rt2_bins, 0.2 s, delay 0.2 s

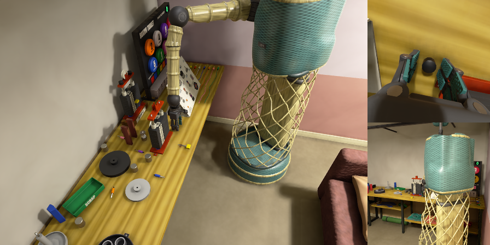R 733 -180 21, 0 0 -100, 79 61 1, 54. Base. Camera 1274 907 1194, -35 -64 -69, -84 54 -7

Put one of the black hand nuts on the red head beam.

0 128 128 128 127 129 128 220 128 128 128
